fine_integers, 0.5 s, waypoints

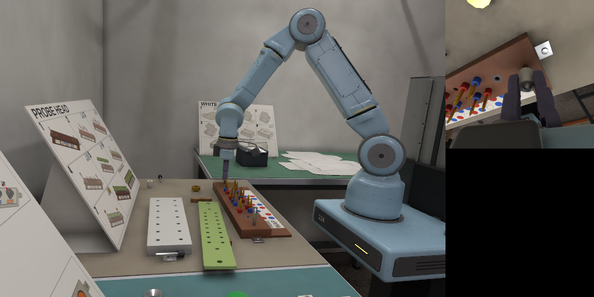R 454 -193 57, 0 -3 -100, -27 -96 2, 16. Base. Camera 680 713 306, -22 -96 -17, -97 22 7
45392,-19283,5700,30879,-4167,92,1579,0,0,0

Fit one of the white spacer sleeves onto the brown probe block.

45326,-19240,4332,31116,-4205,185,0,3,50,3
